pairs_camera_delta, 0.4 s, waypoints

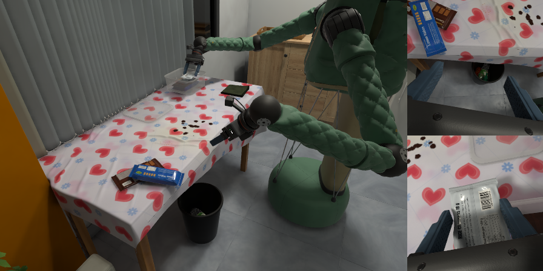R -83 -391 1583, -30 95 -13, -89 -23 40, 69. L 67 2 872, -51 35 79, 67 -42 61, 89. Base. Camera 1430, -3 -84 -54

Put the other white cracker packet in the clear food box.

R: position x=-32 y=-49 z=+80 rotation rx=+0.1 ry=+0.2 rz=+0.2 grip=-1 | L: position x=+0 y=+1 z=+0 rotation rx=+0.0 ry=+0.4 rz=+0.4 | base forward=+0 left=+0 turn_left=+0.0
